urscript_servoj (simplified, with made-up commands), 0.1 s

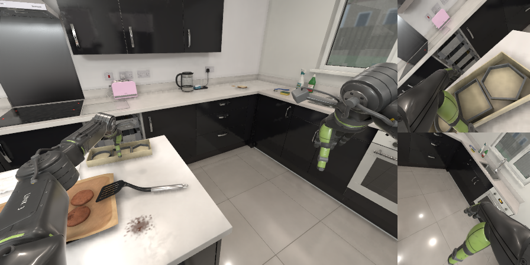R joints 96 13 -63 76 -124 98 -127, 592 -36 1185, 0 0 -100, 100 0 0, 96, tips 15 -12 123, 21 106 124, 4 106 125, -13 107 122, -28 104 102. L joints 76 67 -66 38 62 -56 26, 503 751 988, 2 2 -100, -61 -79 -3, 96, tips 15 27 114, 21 -119 115, 4 -120 117, -13 -120 113, -28 -117 93. Torso joints 445. Base. Camera 103 51 1443, 76 46 -46, 52 -86 0
right: servoj([1.6700, 0.2355, -1.1065, 1.3236, -2.1682, 1.7126, -2.2241])
right: rq_move(0)
right: set_thumb([0.015, -0.012, 0.123])
right: set_index([0.021, 0.106, 0.124])
right: set_middle([0.004, 0.106, 0.125])
right: set_ring([-0.013, 0.107, 0.122])
right: set_little([-0.028, 0.104, 0.102])
left: servoj([1.3247, 1.1707, -1.1601, 0.6596, 1.0865, -0.9800, 0.4623])
left: rq_move(0)
left: set_thumb([0.015, 0.027, 0.114])
left: set_index([0.021, -0.119, 0.115])
left: set_middle([0.004, -0.120, 0.117])
left: set_ring([-0.013, -0.120, 0.113])
left: set_little([-0.028, -0.117, 0.093])
set_torso([0.445])
set_base([0.000, 0.000, 0.0000])

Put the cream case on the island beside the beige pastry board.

right: servoj([1.6699, 0.2356, -1.1066, 1.3226, -2.1681, 1.7122, -2.2248])
left: servoj([1.3032, 1.1639, -1.1572, 0.6481, 1.0920, -0.9587, 0.4648])
left: set_thumb([0.015, 0.018, 0.120])
left: set_index([0.021, -0.108, 0.123])
left: set_middle([0.004, -0.107, 0.125])
left: set_ring([-0.013, -0.108, 0.121])
left: set_little([-0.028, -0.105, 0.102])
